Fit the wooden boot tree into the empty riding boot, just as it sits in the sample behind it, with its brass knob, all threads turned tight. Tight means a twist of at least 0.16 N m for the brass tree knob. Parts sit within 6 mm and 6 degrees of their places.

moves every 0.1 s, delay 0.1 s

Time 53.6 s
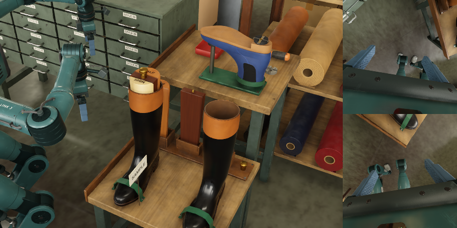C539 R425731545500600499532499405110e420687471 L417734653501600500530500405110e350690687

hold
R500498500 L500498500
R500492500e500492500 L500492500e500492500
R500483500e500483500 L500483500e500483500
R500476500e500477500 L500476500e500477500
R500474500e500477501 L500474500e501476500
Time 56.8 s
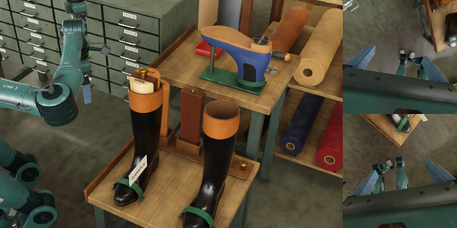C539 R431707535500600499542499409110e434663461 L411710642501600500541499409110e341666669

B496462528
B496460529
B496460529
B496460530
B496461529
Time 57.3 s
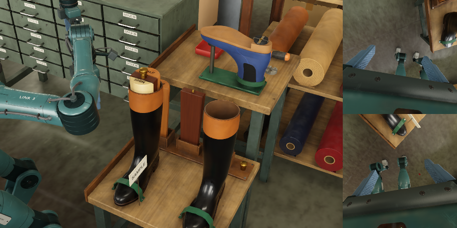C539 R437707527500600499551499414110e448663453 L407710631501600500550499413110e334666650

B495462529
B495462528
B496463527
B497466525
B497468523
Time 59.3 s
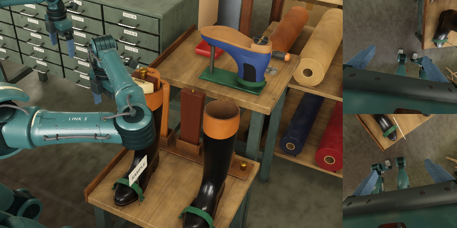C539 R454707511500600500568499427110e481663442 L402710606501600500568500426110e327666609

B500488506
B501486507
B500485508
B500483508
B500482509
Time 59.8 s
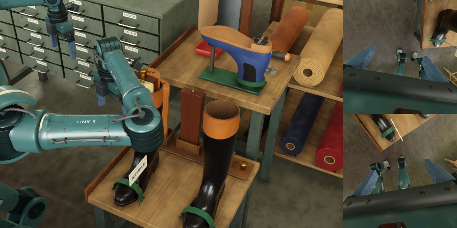C539 R458707509500600499570499429110e486663440 L403710603501600500569500428110e328666603

B500480510
B500478511
B500477511
B500476511
B500474512
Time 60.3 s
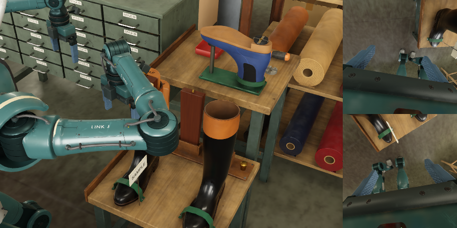C539 R464707504500600500573499431110e495663437 L406710596501600500572500430110e331666594

B500472514
B500471515
B500470515
B500469515
B501468515
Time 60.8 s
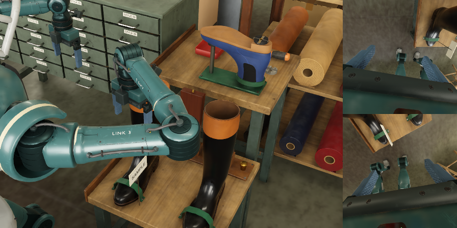C539 R473707499501600500576499435110e507663433 L410710588501600500575499434110e335666582

B501467516
B500466517
B500464517
B500464517
B500463518
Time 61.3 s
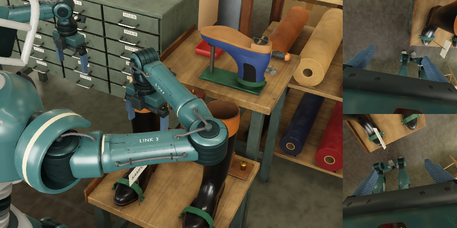C539 R484707493501600500580499440110e522663430 L416710578501600500579499439110e342666568

B500462519
B501461519
B501460519
B501459520
B500459520
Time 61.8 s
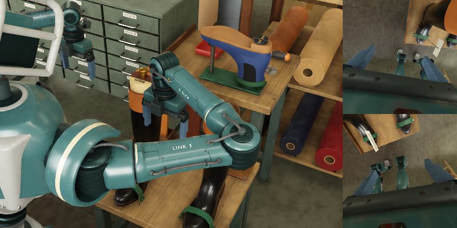C539 R497707488501600500584499445110e539663427 L424710568501600500583500444110e350666553

B500459520
B500459520
B501458521
B501458521
B501457521
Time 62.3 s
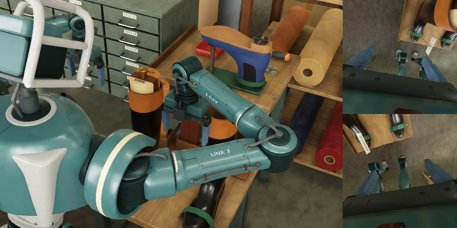C539 R512707483501600500587499452110e558663425 L432710557501600500587500451110e360666537

B500457521
B500458520
B500457520
B501458521
B501458521
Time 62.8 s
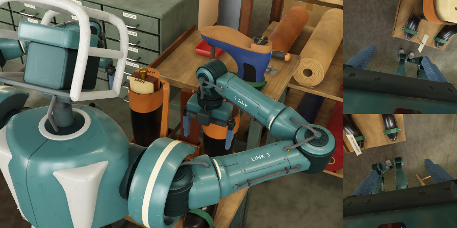C539 R527707479501600500591499458110e577663425 L442710547501600500590499457110e371666521

B501458521
B500458520
B500459520
B500459520
B501459520
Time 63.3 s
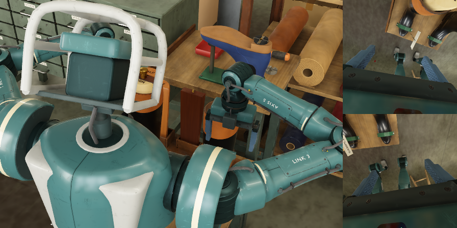C539 R542707476501600500594499465110e596663426 L452710537501600500593500464110e384666506

B501460519
B500461518
B500462518
B500462519
B501463519
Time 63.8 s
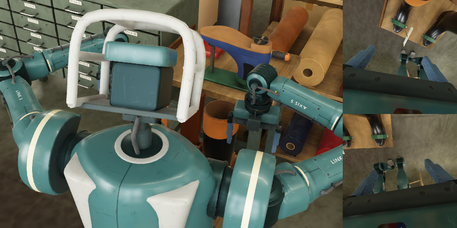C539 R556707474501600500596499472110e614663428 L463710529501600500596500471110e397666493

B500464517
B500465517
B500467516
B501468516
B501468515
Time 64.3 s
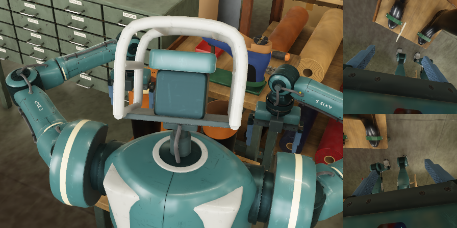C539 R569707473501600500598499478110e630663431 L472710522501600501597500477110e409666482

B500469515
B500471514
B500473513
B500474513
B500476512
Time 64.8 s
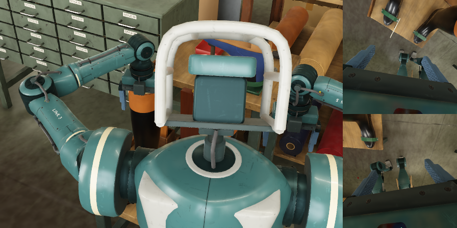C539 R580707474501600500599499483110e643663435 L481710517501600501598499482110e420666474

B500477511
B500478511
B500479510
B500481509
B500483508
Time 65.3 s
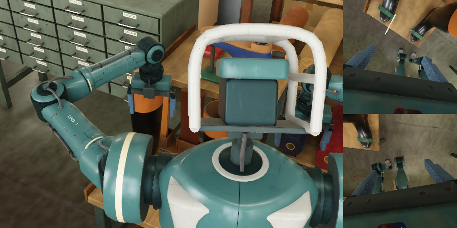C539 R589707474501600500599499488110e653663438 L488710514501600501599500486110e428666468

B500485508
B500486507
B500488506
B500490505
B500491504
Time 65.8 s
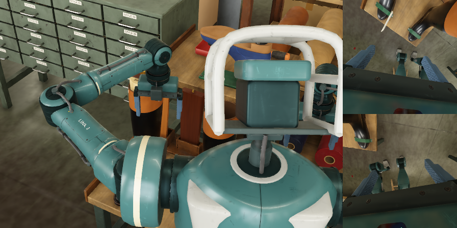C539 R594707475501600500600499490110e660663440 L492710512500600501599500489110e434666464

B500493503
B500494503
hold
B500498501
B500499501
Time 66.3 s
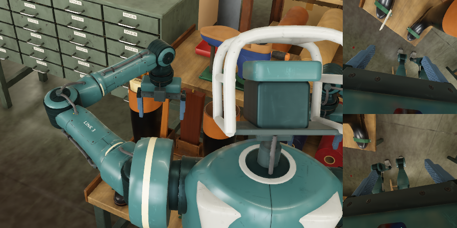C539 R597707475501600500600499491110e663663441 L494710511500600501600500490110e436666462

B501497504
B502494508
B503491513
B503489517
B504486521
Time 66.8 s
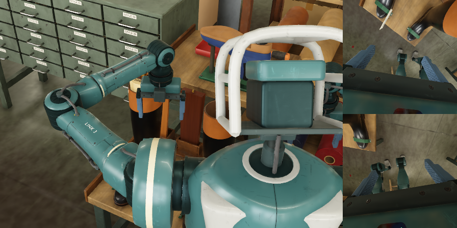C539 R597707477501600500600499494110e664663444 L494710510500600501600500492110e437666461

B505483526
B507480530
B508478533
B508475536
B509473540
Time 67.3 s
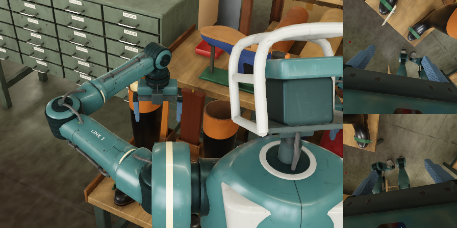C539 R598707484501600500600499503110e667663458 L491710507500600501600499502110e440666452

B510471544
B510470546
B511467549
B512466551
B513464553
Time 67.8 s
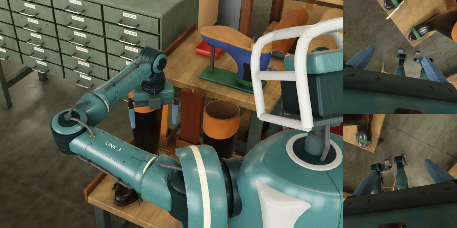C539 R597707495501600500598499519110e670663481 L488710501500600501598499518110e446666439

B513463555
B513462558
B513462558
B514461560
B515460561
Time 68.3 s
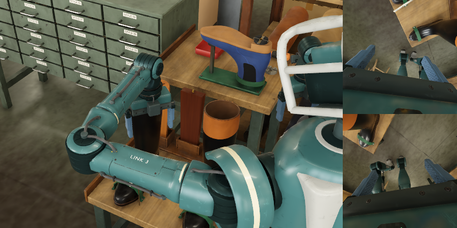C539 R593707510501600500592499539110e667663511 L486710494500600501593500538110e457666424

B515459562
B514460560
B514459561
B514459561
B514460561
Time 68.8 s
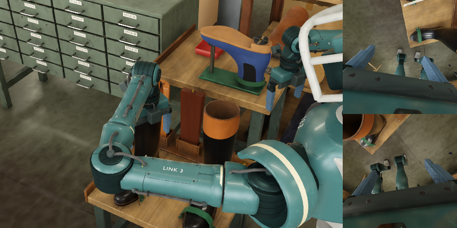C539 R586707525501600500581499558110e658663542 L485710485500600501582499557110e472666411

B514461559
B514462557
B513463555
B512465553
B512466552
